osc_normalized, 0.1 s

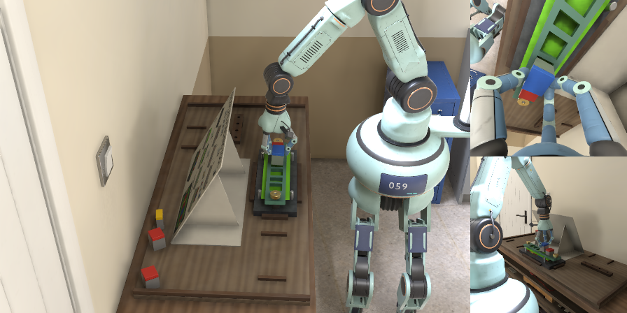R 113 -417 115, -6 -7 -100, -1 -100 7, 22, tips 0 -41 146, 6 5 143, -6 4 143. Base. Camera 1689 -372 1165, -82 -8 -56, -8 100 -3

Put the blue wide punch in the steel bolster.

[0.002, 0.002, -0.014, 0.000, 0.000, 0.000, 0.91, 0.000, 0.000, 0.000, 0.000, 0.000, 0.000, 0.000, 0.000, 0.000, 0.000, 0.000, 0.000]
